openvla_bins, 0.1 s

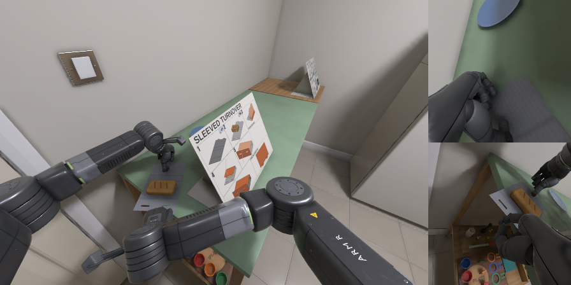R -172 282 479, -2 76 65, -30 -62 72, 0, tips 33 78 94, 29 110 121, 5 40 64, -10 38 59, -22 38 55. L -194 105 678, -1 90 44, -4 44 -90, 28, tips 16 -17 107, 16 -77 107, 6 -43 74, -10 -40 66, -21 -39 60. Base. Camera 1288, 0 -80 -59

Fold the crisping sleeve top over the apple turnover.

128 128 128 128 128 128 0 128 128 128 128 128 128 128 128 128 128 128 128 128 128 128 128 127 127 124 127 127 74 128 128 128 128 128 128 128 128 128 128 128 128 128 128 128 128 128 128
